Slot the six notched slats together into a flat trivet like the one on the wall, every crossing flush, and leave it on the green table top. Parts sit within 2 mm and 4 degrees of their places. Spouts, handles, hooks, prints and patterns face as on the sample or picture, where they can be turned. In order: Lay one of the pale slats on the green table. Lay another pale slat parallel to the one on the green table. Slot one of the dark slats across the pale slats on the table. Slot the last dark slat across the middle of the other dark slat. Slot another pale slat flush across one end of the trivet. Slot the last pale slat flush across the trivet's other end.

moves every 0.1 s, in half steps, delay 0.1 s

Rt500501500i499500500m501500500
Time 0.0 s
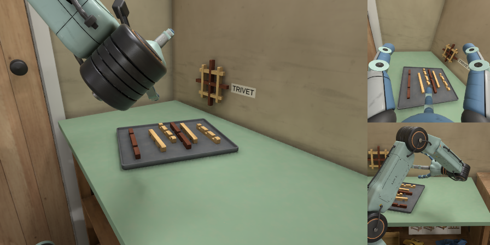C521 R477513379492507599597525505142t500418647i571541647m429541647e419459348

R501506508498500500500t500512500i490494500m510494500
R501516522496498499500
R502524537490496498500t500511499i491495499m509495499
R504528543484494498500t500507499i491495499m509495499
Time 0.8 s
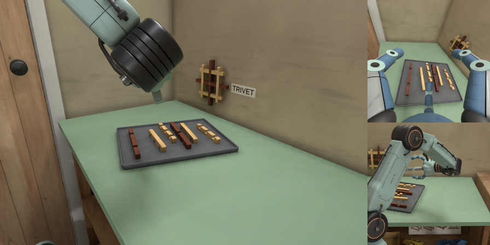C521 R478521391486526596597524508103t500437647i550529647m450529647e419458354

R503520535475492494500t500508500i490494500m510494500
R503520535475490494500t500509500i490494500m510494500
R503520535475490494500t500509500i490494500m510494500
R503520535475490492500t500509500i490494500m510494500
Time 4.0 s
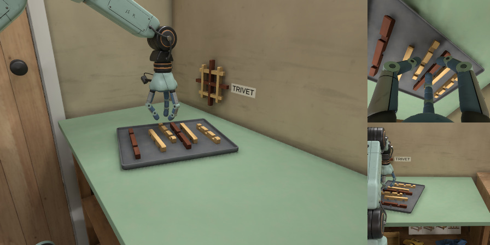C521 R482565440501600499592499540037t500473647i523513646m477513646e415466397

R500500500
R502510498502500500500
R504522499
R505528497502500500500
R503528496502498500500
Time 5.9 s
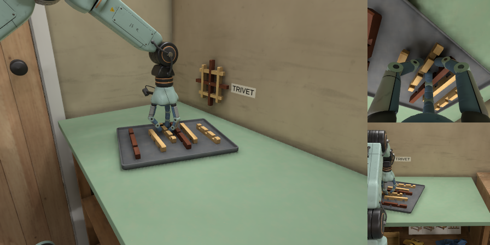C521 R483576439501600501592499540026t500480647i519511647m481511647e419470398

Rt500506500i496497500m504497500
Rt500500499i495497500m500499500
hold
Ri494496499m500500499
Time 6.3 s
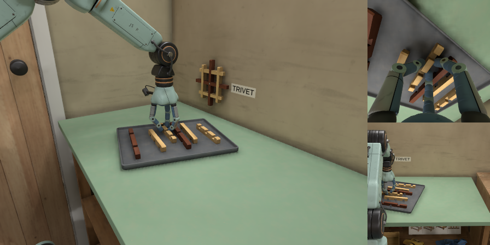C521 R483575439501600501592499540020t500483648i516510648m484510647e419470398

Rt500506498i494496497m506496497
Rt500516493i485490490m517490490
Rt500524488i476485482m526485483
Rt500525486i475483480m524485483
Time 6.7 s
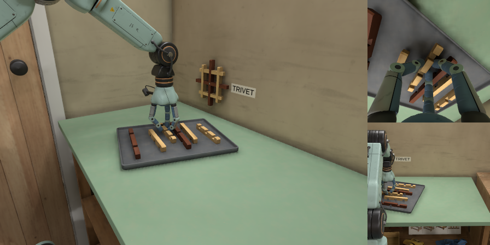C521 R483576439501600501592499540015t500483646i511508646m487508645e419470398

R500492500t500525485i483483485m516485488
R500478500m518486485
R500466500t500524487i485483487m517486486
R500464500i486482487m517485486
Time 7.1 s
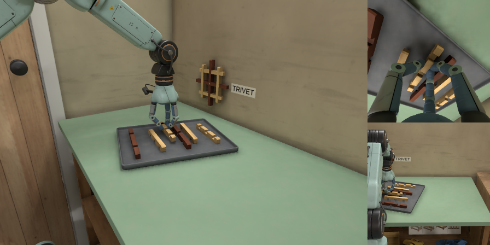C521 R483573439501600501592499540007t500484646i506508643m494508642e418469398

R500470500
Ri480484483
hold
R500500500
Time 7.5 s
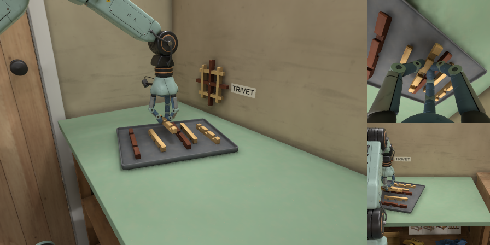C521 R483568439501600501592498540007t500484646i506507644m495508642e416467397

hold
R501490492
R501472480500498502500
R503466456500494502500
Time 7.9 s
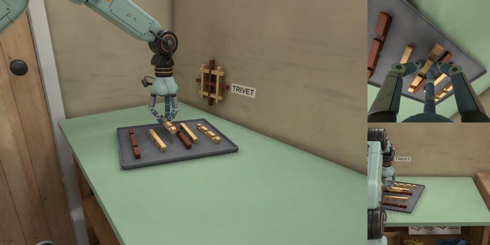C521 R483567438501600501592499540007t500484646i506508644m495508643e416467396

R505476426500486500500
R504492406500480500500
R505498400498476502500
R505498400498474502500
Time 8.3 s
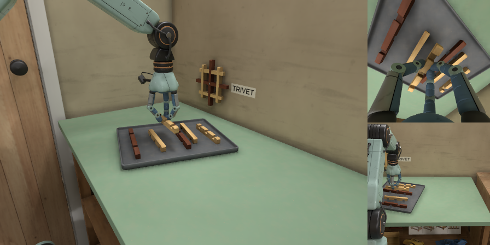C521 R484562424501600501587499549007t500484646i506508644m495508643e414461389

R507498400498472502500
R506500398498472502500
R506500398498472502500
R505500400498474502500
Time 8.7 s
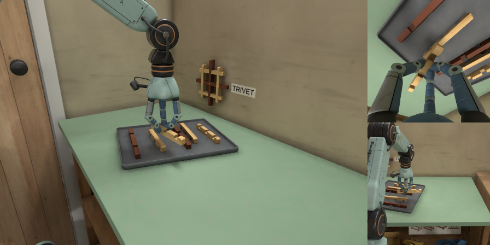C521 R485562402499600500576500565007t500484646i506508644m495508643e412457381

R505500400498474502500
R505500400496472499500
R505500400496472499500
R505500400498474502500
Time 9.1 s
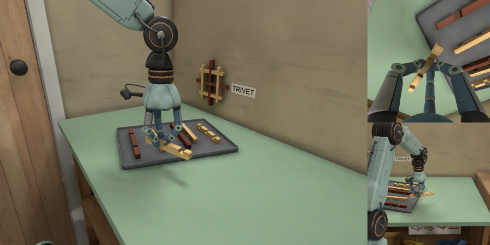C521 R485562380499600499561502579007t500484646i506508644m495508643e412455374

R507500400498474502500
R507504402496474499500
R505510404496478499500
R504524420498484500500
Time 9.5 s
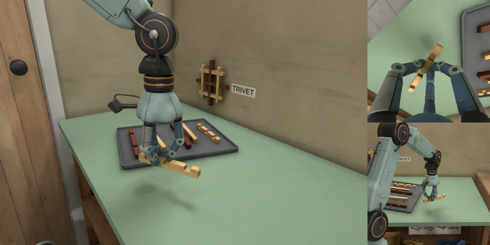C521 R486562358499600497544503590007t500484646i506508644m495508643e414454367

R502542448498492500500
R500550472498496500500
R500544486
R501530494
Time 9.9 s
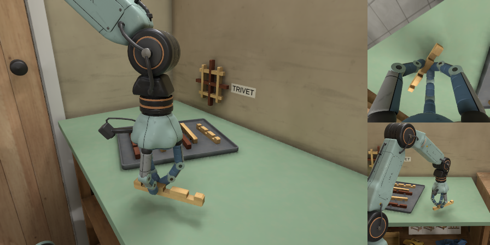C521 R487570345499600496537504593007t500484646i506508644m495508643e418457362

hold
hold
hold
hold
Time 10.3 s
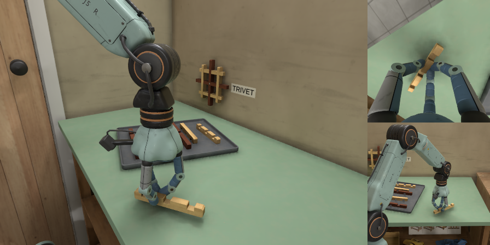C521 R487574344499600496536504593007t500484646i506508644m495508643e420459361

R500504502
R498508502
R498512500
R500512500500500498500
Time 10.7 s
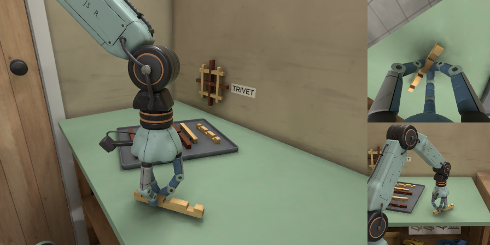C521 R486575345499600496536504593007t500484646i506508644m495508643e420459362

R500510500
R500508500
hold
R500502500
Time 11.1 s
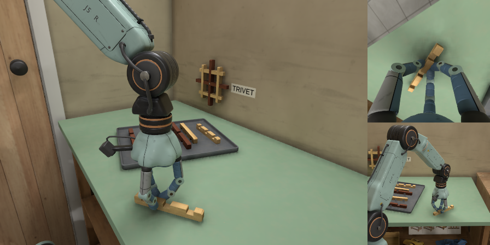C521 R486577345500600496537504593007t500484646i506508644m495508643e421460361

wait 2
Rt500512494i489492492m509492493
Rt500500501i499500500m501500500
Rt500498500i502501500m498501500
Rt500496499i504502500m497502500
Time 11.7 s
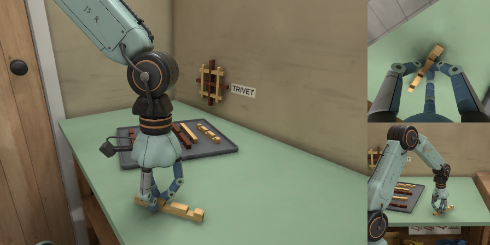C521 R486577345500600496537504593008t500483647i506508644m494508643e421460361

Rt500491499i511505501m490504501
Rt500490499i512504502m488504503
Rt500495500i511503502m488503503
Ri507501501m492502502
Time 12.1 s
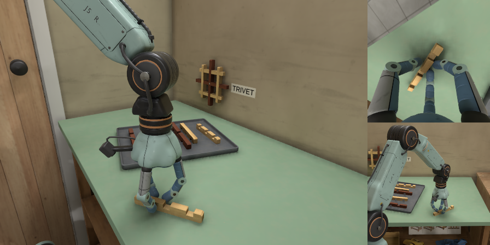C521 R486577345500600496537504593026t500474646i515512645m486511644e421460361

Ri505501501m495501501
hold
hold
R500492500
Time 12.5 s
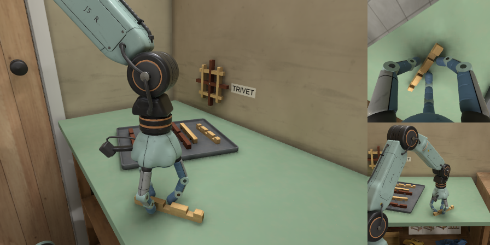C521 R486577345500600496537504593036t500473646i522513646m478513646e421460361

R500482500
R500474500
R502470502
R506460511500502500500
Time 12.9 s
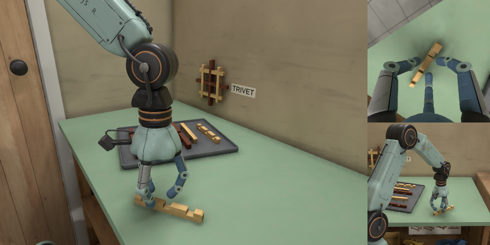C521 R486573345500600496537504593036t500473646i523514647m478513646e419458362

R512452526500504500500
R524462554500512500500
R534480580502520502500
R540494593502524500500
